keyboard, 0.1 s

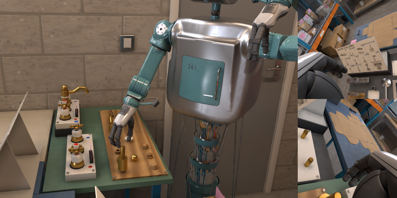R -81 558 1071, -1 100 0, -61 0 -79, 48, tips 15 16 124, 21 78 126, 4 78 125. L 316 165 875, 0 100 0, 61 0 79, 96, tips 15 12 123, 21 -106 124, 4 -106 125. Base. Camera 696, 1 34 94, 100 -3 0

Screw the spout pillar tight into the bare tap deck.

R> f4
